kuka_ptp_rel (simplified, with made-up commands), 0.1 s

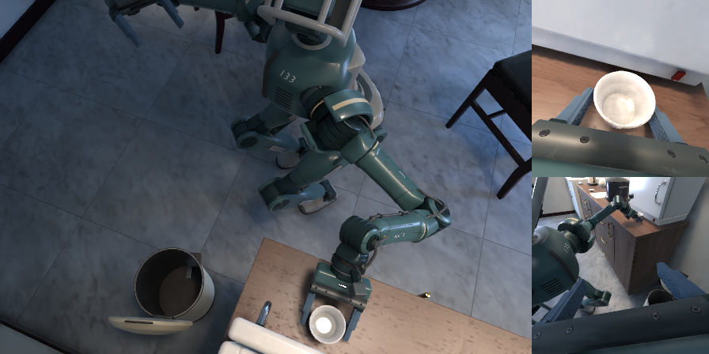R joints 89 36 -38 88 -43 91 -46, 386 -92 1061, -28 87 -40, 89 39 23, 110. L joints 124 120 -88 125 54 -86 -140, 294 628 876, 56 59 -58, 73 -69 0, 81. Torso joints 122. Camera 425 610 1707, -17 -37 -91, -92 40 0

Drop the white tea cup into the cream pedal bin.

L: PTP_REL {A1 -0.03, A2 0.12, A3 0.01, A4 -0.24, A5 0.18, A6 0.33, A7 -0.48}
L: GRIP(41.1)
